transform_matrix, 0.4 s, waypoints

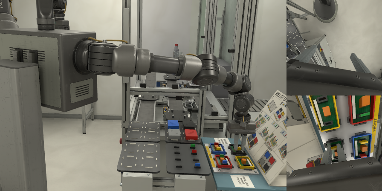R 540 -634 34, 0 -1 -100, -50 87 -1, 18. L 374 294 437, 0 0 -100, 0 100 0, 110. Base. Camera -732 -928 598, 82 52 -26, 54 -84 2
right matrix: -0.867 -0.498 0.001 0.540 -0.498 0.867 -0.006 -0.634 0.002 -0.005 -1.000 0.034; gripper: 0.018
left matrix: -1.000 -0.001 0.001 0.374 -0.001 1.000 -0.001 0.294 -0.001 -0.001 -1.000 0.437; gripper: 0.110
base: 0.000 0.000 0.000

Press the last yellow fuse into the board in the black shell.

right matrix: -0.867 -0.499 -0.003 0.541 -0.499 0.867 -0.002 -0.635 0.003 -0.001 -1.000 0.020; gripper: 0.000
left matrix: -1.000 -0.001 0.000 0.375 -0.001 1.000 0.000 0.293 0.000 0.000 -1.000 0.437
base: 0.000 0.000 0.001
